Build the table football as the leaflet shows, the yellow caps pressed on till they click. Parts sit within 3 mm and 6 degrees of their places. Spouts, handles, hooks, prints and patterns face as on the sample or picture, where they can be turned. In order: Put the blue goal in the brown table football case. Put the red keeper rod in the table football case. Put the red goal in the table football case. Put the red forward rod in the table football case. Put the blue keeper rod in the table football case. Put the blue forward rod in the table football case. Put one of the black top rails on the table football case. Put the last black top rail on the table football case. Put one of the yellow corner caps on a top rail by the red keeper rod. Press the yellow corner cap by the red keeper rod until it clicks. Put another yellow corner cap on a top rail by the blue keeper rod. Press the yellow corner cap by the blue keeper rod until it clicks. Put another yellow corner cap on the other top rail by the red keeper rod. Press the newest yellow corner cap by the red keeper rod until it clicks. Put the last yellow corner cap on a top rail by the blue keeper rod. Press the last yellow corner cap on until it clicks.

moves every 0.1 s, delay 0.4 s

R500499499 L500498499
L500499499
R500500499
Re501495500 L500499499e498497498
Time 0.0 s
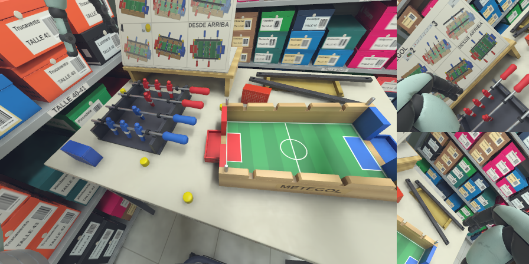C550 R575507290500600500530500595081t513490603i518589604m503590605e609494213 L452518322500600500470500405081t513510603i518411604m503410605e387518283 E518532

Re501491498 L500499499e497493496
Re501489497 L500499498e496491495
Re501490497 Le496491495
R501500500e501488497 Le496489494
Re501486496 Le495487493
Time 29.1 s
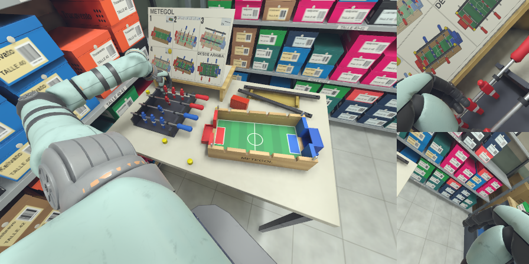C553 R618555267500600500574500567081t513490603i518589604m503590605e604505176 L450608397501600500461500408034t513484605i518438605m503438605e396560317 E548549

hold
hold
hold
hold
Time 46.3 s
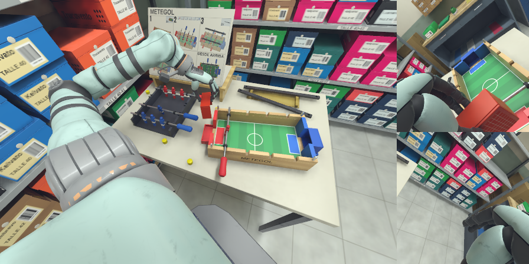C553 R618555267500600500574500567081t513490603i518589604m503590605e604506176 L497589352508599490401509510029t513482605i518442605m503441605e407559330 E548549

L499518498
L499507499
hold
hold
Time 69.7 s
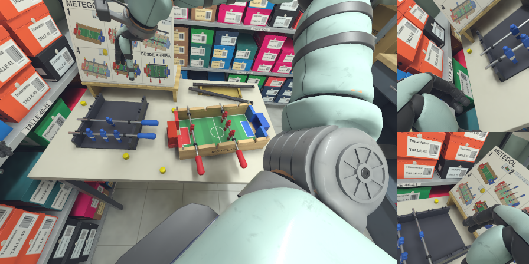C554 R450558339470589466446514583081t513490603i518589604m503590605e550508336 L383594290500600500533500406036t513485604i518436606m503436606e379572198 E460549

R461483481448520519500e479518508
R463481489443521518500e478522508
R466479498439522517500
R470480507435522517500
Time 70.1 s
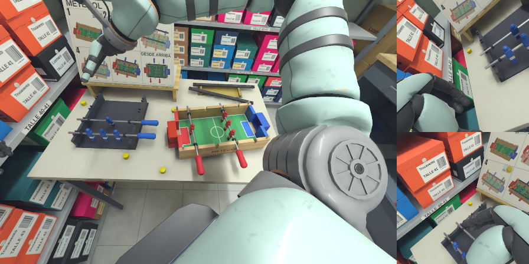C554 R432554327438546436456547577081t513490603i518589604m503590605e542514339 L383594290500600500533500406036t513485604i518436606m503436606e379572198 E460549

R474484515432521516500e479529506
R479489522430519516500e478528504
R485493525430518517500e479526502
R490497525431515518500e479524500
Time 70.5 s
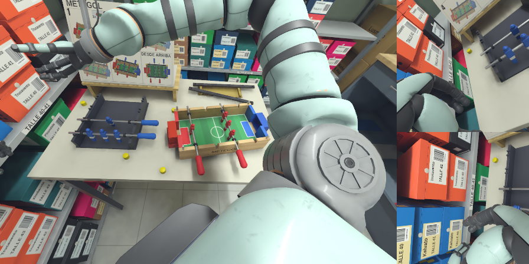C554 R415543325416472454457586528081t513490603i518589604m503590605e533522342 L383594290500600500533500406036t513485604i518436606m503436606e379572198 E460549

R493501524432512520500e481523499
R496504520434510522500e482522498
R498506516436508524500e480519496
R499508512440507526500e482518495
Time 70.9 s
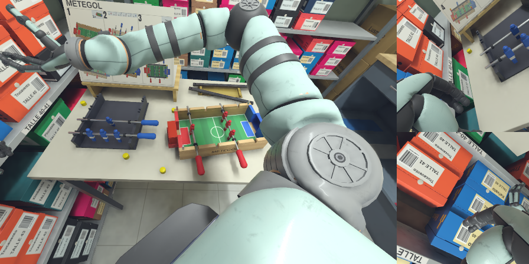C554 R406538337425441530434562457081t513490603i518589604m503590605e524533343 L384594290500600500533500406036t513485604i518436606m503436606e379571198 E460549

R501510509443506527500e483518495
R502511506446506529500e483517494
R503512505450507530500e483517493
R504513506453509531500e483516492
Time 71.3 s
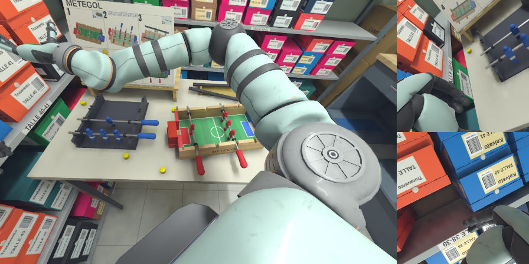C554 R404541347446474580419490442081t513490603i518589604m503590605e518539342 L384594290500600500533500406036t513485604i518436606m503436606e379572198 E460549

R505515508456513530500e482516491
R507518511457518528500e480516489
R509522515458524523500e479515487
R510526516463526513500e478512485
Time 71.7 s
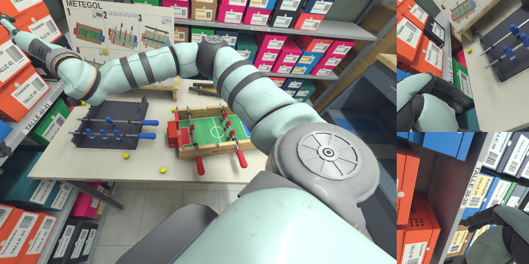C554 R405549351454525585437424488081t513490603i518589604m503590605e511547340 L384594290500600500533500406036t513485604i518436606m503436606e379572198 E460549

R511528513467524502500e480510485
R511528508470519494500e482505487
R510528502472514490500e484503488
R509525497474510489500e486502488
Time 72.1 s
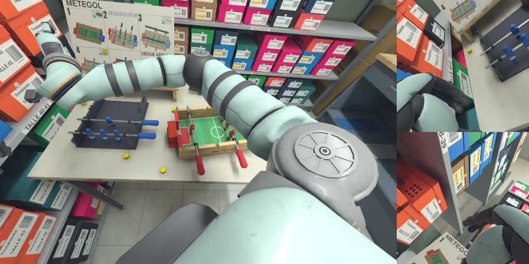C554 R408561357459563566483424563081t513490603i518589604m503590605e501554334 L384594290500600500533500406036t513485604i518436606m503436606e379571198 E460549

R508522492476506490500e488501489
R508519489479504491500e490501491
R507516489482502492500
R505512490485501494500
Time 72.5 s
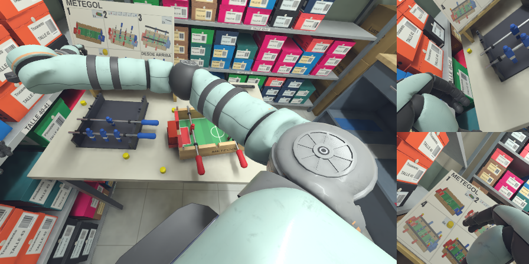C554 R413575359482590539499460592081t513490603i518589604m503590605e494557328 L384594290500600500533500406036t513485604i518436606m503436606e379571198 E460549

R504508491489500495500
R503505493493500497500
R503501496496500499500
hold
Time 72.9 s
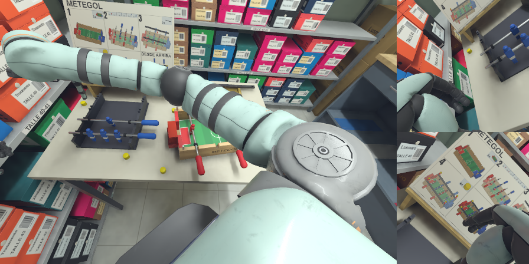C554 R415584353496599510501490600081t513490603i518589604m503590605e491558325 L384594290500600500533500406036t513485604i518436606m503436606e379572198 E460549

hold
hold
hold
hold
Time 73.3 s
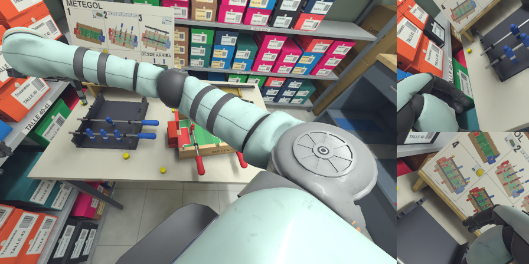C554 R416587351500600500501500600081t513490603i518589604m503590605e490558324 L384594290500600500533500406036t513485604i518436606m503436606e379572198 E460549

R504497499
hold
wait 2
R502504500497500500500t500505501i500495501m500495500
R502512500494500500500t500510501i500490501m500489500
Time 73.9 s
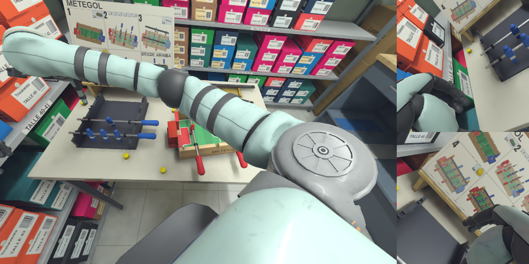C554 R416587351500600500501500600081t513490603i518589604m503590605e491558325 L384594290500600500533500406036t513485604i518436606m503436606e379572198 E460549

R502526501492501500500t500511501i500488501m500488500
R503538501491500500500t500512500i500488500m500488500
R502541500493500500500t500512500i500489500m500488500
R502537500497500500500t500511500i500489500m500488500
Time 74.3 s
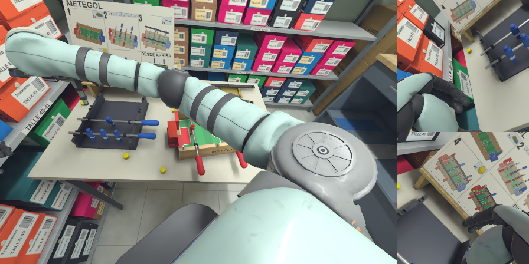C554 R417590351500600495501505600077t513494604i518583605m503585605e491559325 L384594290500600500533500406036t513485604i518436606m503436606e379572198 E460549

R502527500i500493500
R502516499t500511499i500494499m500497499
R502507499t500501500i500498500m500498500
Rt500503500i500497500m500497500
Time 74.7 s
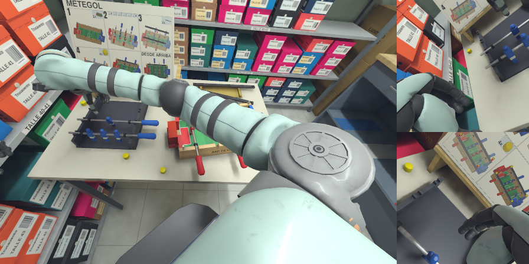C554 R417605351501599486501514599051t513507605i518570606m503571605e491564323 L384594290500600500533500405036t513485604i518436606m503436606e379572198 E460549

Rt501511498i500491499m500495499
Rt500501500i500498500m500498500
R502499499499500500500t500508499i500495499m500497500
R502504499499500501500t499496501i500504501m500500501
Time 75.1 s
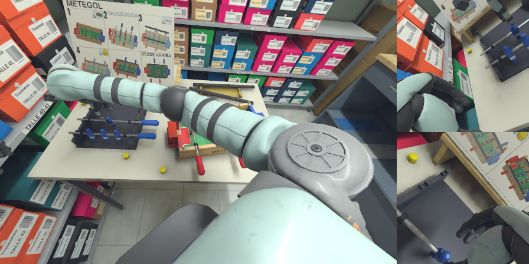C554 R417612351501599486501514599037t513515604i518564605m504565605e491568322 L384594290500600500533500406036t513485604i518436606m503436606e379572198 E460549

R502510499t500500501i500498500m500498500
R503516500t500502500i500496500m500495500
R502519500t500505500i500495500
R502515499t500505500i500496500m500495500
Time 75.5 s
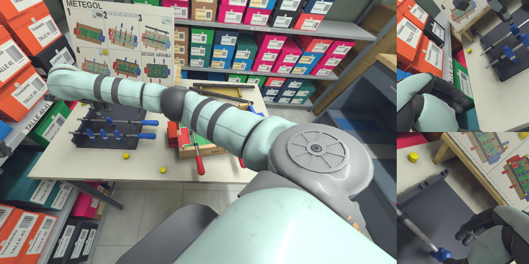C554 R417613351500599485501515599026t513521604i518559605m504561605e491569322 L384594290500600500533500406036t513485604i518436606m503436606e379572198 E460549

R502510499t500504500i500496500m500495500
R502504499t500504500i500495500m500495500
Rt500504500i500495500m500495500
Rt500504500i500495500m500495500
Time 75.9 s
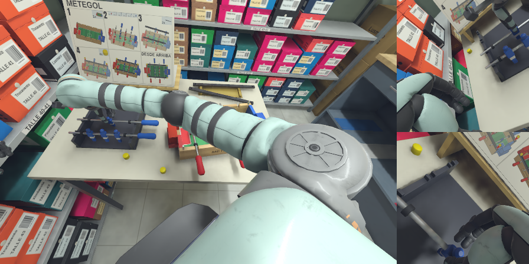C554 R417621351500599485501515599020t513523604i518555605m504556605e491572321 L384594290500600500533500406036t513485604i518436606m503436606e379572198 E460549

Rt500499500i500501500m500497500
Rt501514495i499491497m500496498
Rt503529487i499482492m500492496
Rt505537479i499475487m500488493
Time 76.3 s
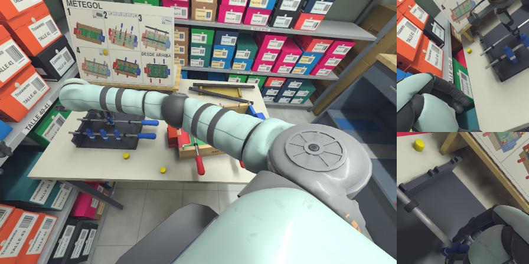C554 R417623351500599485501515599013t513526605i518551606m504551606e491572320 L384594290500600500533500406036t513485604i518436606m503436606e379572198 E460549

hold
Ri498475487m501486493
Rt505534481
R502497500
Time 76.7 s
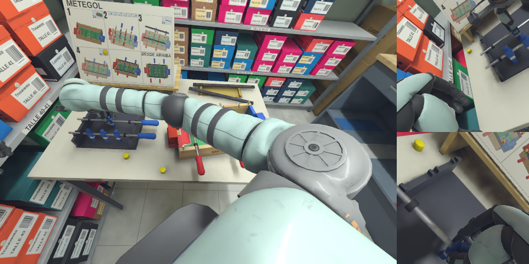C554 R417623350500599485501515599008t513529604i518550605m503551605e491572320 L384594290500600500533500406036t513485604i518436606m503436606e379572198 E460549

R502491500
R502482499
R502469499500499500500e500486507
R504458499
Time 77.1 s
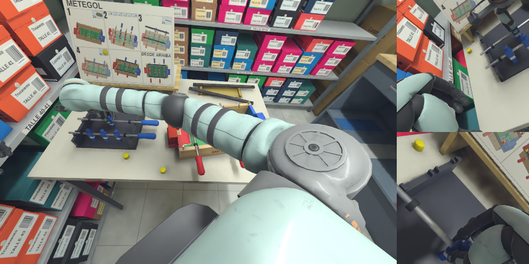C554 R417623351500599485501515599008t513530604i518550605m502550605e491572320 L384594290500600500533500405036t513485604i518436606m503436606e379572198 E460549

R511452500500497500500
R520452500499494500500
R532462500499489499500
R543475501500485499500
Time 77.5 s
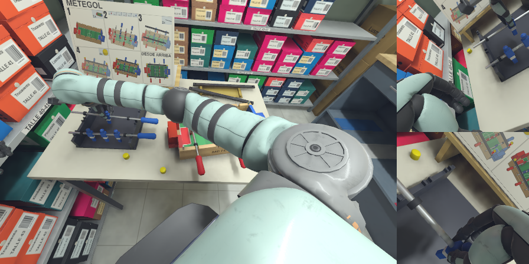C554 R417610350500599485500515599008t513530604i518550605m503551606e493568323 L384594290500600500533500405036t513485604i518436606m503436606e379571198 E460549

R550487502500483499500
R552495501500482498500
R553498501500482498500
R553499500499482498500
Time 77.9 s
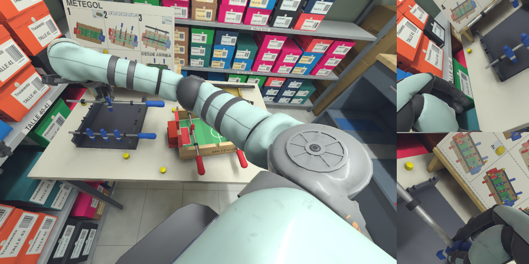C554 R430595351502599485485515598008t513530604i518550605m503551606e506567334 L384594290500600500533500405036t513485604i518436606m503436606e379571198 E460549

R553500500499482498500
R553499501500481498500
R552499501500481498500m502485492
R552500500500482498500e553508492
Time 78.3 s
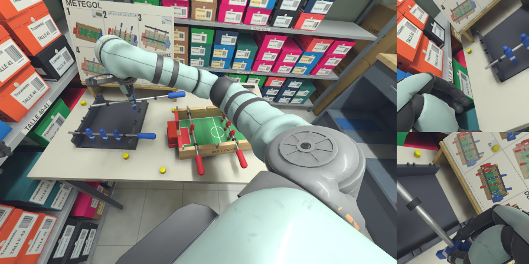C554 R450594351506599487462514591008t513530604i518550605m503551606e524571340 L384594290500600500533500405036t513485604i518436606m503436606e379571198 E460549

R552500500500482498500e552508487
R552499500500481499500e552505484
R552499500500482499500e551503480
R553499500501482498500e548503477
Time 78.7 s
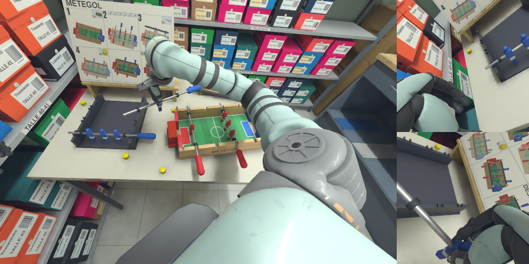C554 R473594352511599490438515577008t513530604i519549605m505551606e549574340 L383594290500600500533500405036t513485604i518436606m503436606e379572198 E460549

R552499500501482498500e544504474
R552500500501481499500e539506471
R552499500501481499500t508534481m497484491e534507470
R552499500501482499500e528507471
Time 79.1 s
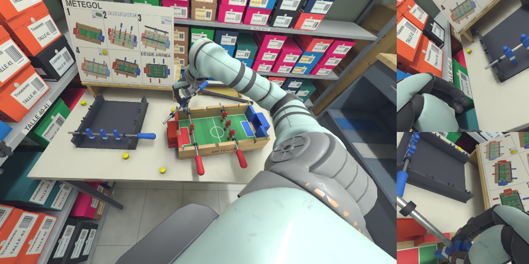C554 R498595352514599495417515554008t512530604i519549605m507551606e578578330 L383594290500600500533500405036t513485604i518436606m503436606e379572198 E460549

R552499500500482499500e524506472
R552499500501482498500e521504474
R552499500501482498500e518502476
R551500500501482499500
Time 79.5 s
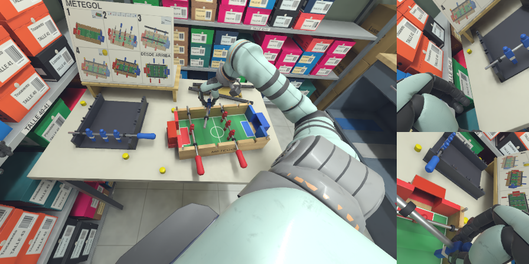C554 R521595353515599500405514529008t512529604i519548605m509551606e593581316 L383594290500600500533500405036t513485604i518436606m503436606e378572198 E460549

R547505500501483499500t508534480m495483490
R542513500500485499500
R530523499500489499500
R518529499501494499500e493522487
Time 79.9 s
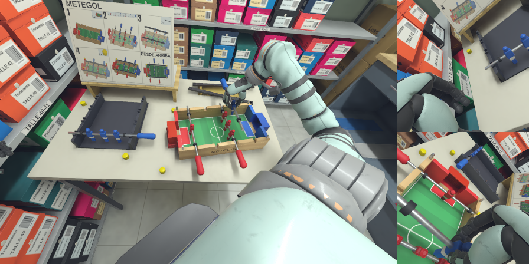C554 R541596353515599505401515506008t512529604i519548605m509551606e600583307 L383594291500600500533500405036t513485604i518436606m503436606e378572199 E460549

R508525499500497499500t508535480m495483490
R502516499
R500506498
R500500498501500500500t508535480m499485491
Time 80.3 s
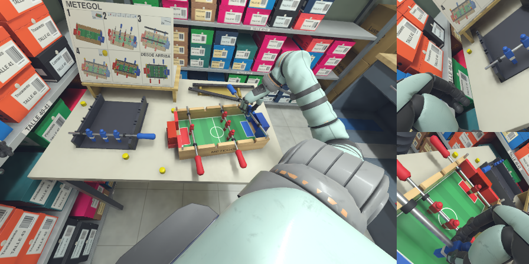C554 R557606354514599509402515486008t513529604i519548605m509550605e602589297 L383594291500600499533500405036t513485604i518436606m503436606e378572199 E460549

hold
hold
Rt501535480
hold
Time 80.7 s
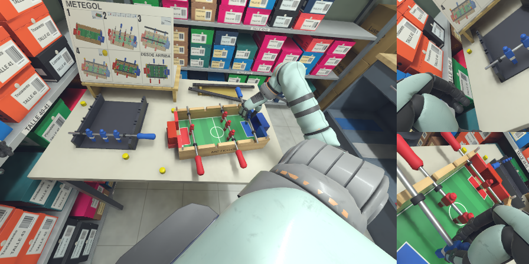C554 R558611354514599509402515485007t517529604i519549605m505548604e601592296 L383594291500600499533500406036t513485604i518436606m503436606e378572199 E460549

R499497498
R498497498
Rt499535480
hold
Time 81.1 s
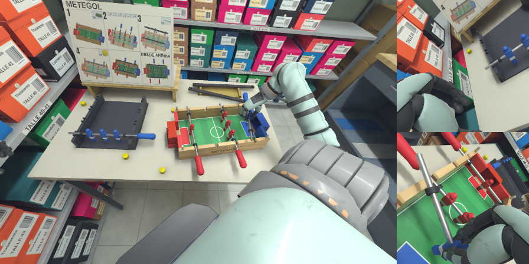C554 R558611354514599509402515485007t520528604i519549605m508547604e601592296 L383594291500600499533500406036t513485604i518436606m503436606e378572199 E460549

hold
R500498499502496500500
R500499499504492501500
R500500499506488502500
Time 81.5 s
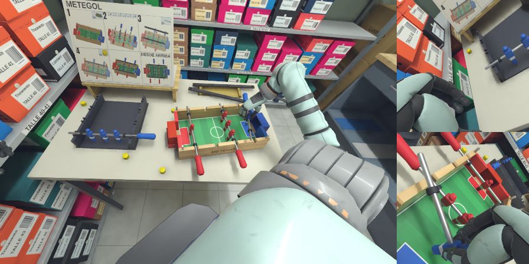C554 R557611354514599509402515485007t520528604i519549605m508547604e601592296 L383594291500600499533500406036t513485604i518436606m503436606e378572199 E460549

R500500499507485502500
R500499499507485502500t498535480m496489493e494508500
R500499498507486502500
R500499498505488502500m498490495
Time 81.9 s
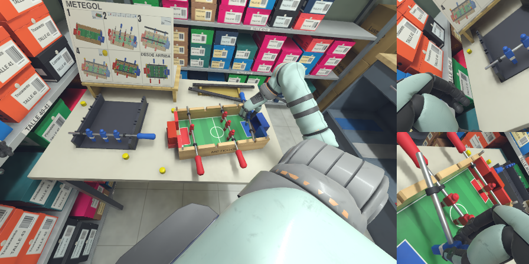C554 R557612354512598514404515477007t519528604i519549605m508547604e600593296 L383594291500600499533500406036t513485604i518436606m503436606e378572199 E460549

R500498499503492502500m502494497
R501498499502496501500
R500498499501499500500
Rt500535480m501490495
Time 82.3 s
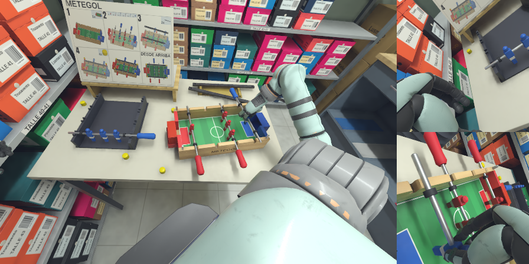C554 R557612354503596526412515456007t517529604i518549605m501546603e598596295 L383594291500600499533500406036t513485604i518436606m503436606e378572199 E460549

hold
R500498498
R500499498501503500500
R501500498502507501500
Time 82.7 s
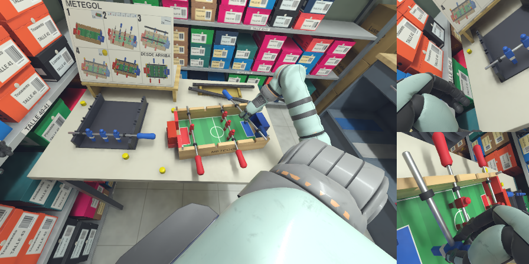C554 R557612355502596528413515453008t514529604i519549605m503549604e598596295 L383594291500600499533500406036t513485604i518436606m503436606e378572199 E460549

R501502497503510502500
R501503496504512501500
R501503497503511501500e488516489
R500504497502508501500
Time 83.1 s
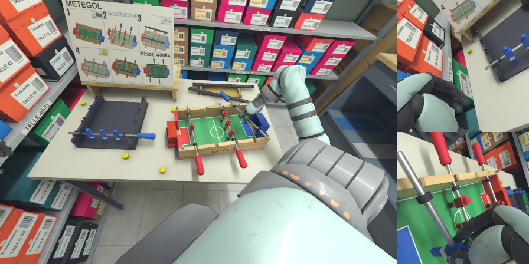C554 R557613354503596529411515458008t512529604i519549605m503550605e597598293 L383594291500600499533500406036t513485604i518436606m503436606e378572199 E460549

R500507498
R500508499501501500500
R500509499
R500511500
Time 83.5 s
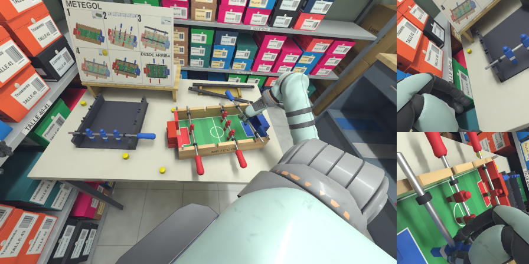C554 R558615354506595532405515473008t512529604i519549605m503550605e593605288 L383594291500600500533500406036t513485604i518436606m503436606e378572199 E460549

R501511500t507536479
hold
hold
R502510501
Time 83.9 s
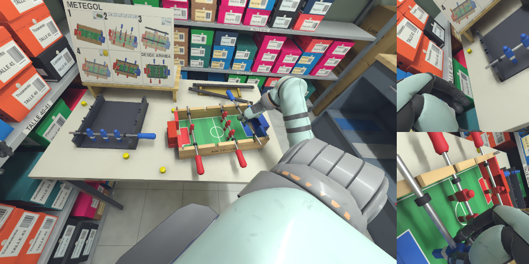C553 R558617355506594533404515475008t511528604i518547605m502548603e591607288 L383594291500600500533500406036t513485604i518436606m503436606e379572200 E460549

R502509501
R502505501
R502499501
R502493500
R502487500
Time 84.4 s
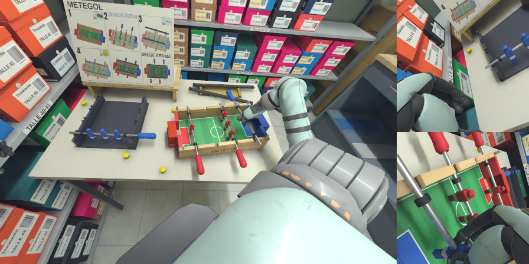C553 R558617354506594533404515475008t511527604i518546604m503547603e591607288 L383595291500600500533500406036t513485604i518436606m503436606e379572200 E460549

R501484499e506492506
R500486498
R499491498
hold
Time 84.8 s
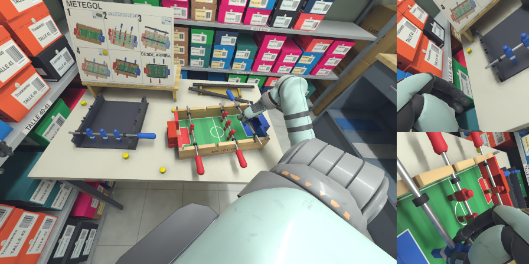C554 R558615354506594532405515474008t512527604i518547605m503548604e594604288 L383594291500600499533499406036t513485604i518436606m503436606e378572199 E460549

hold
hold
R500502498500503500500
R500505498501506500500
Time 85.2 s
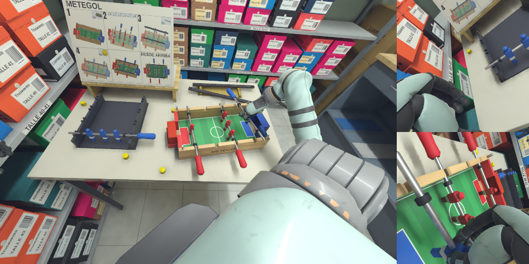C554 R558611354506594532405515474008t512528604i518547605m503549604e595602290 L383594291500600500533500406036t513485604i518436606m503436606e378572199 E460549

R500507498501507500500
R500509498500506500500t505536480m501488494
R500510499
R500509499501501500500
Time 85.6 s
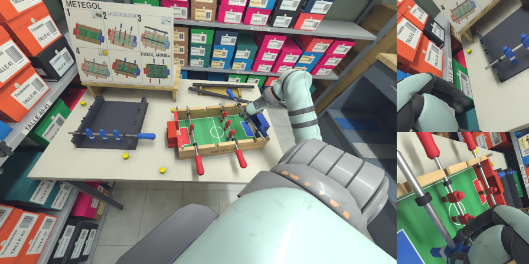C554 R558612354507595532404515476008t512528604i518547605m503549604e595603289 L383594291500600499533500406036t513485604i518436606m503436606e378572199 E460549

R500508499
R500507499e491508498
R500503498e494505500
Re498501500
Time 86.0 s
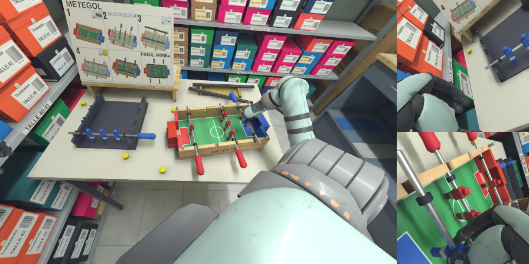C554 R558617354509594531402515484008t512527604i518547605m502548604e590608286 L383594291500600500533500406036t513485604i518436606m503436606e378572199 E460549

hold
hold
hold
hold
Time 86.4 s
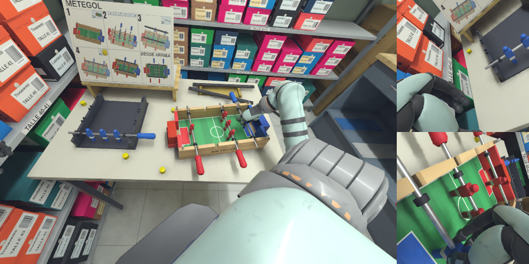C554 R558620354509594532402515484008t512527604i518547605m501548604e588610285 L383594291500600499533500406036t513485604i518436606m503436606e378572199 E460549

Rt502520493i499488495m502494497
Rt499500500i500499500m500499500
Rt500499500i500501500m500501500
R501499499t500499500i499502500m499502500
Rt500499499i500502499m499502499
Rt500498500i500502500m499503500
R500498499499500500500t500498500i500502500
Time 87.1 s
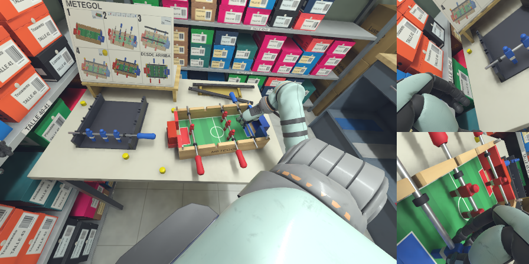C554 R558620353509594532402515484011t512525605i519549605m502549604e588610285 L383594291500600500533500406036t513485604i518436606m503436606e379572199 E460549

R500498499t500499500m500501500
Rt501495500i500507500m501507501
R500498499i500507500m502507501
R500493499i500506500
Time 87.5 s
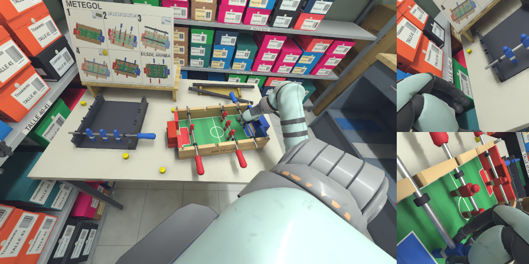C554 R558620354509594532402515484016t512523604i518551605m501552604e588609285 L383594291500600500533500406036t513485604i518436606m503436606e378572199 E460549

R500487499i499503500m502502500
R500478499
R499468499500501500500e516482513
R491468498500504500500t500498500i500503500m500503500
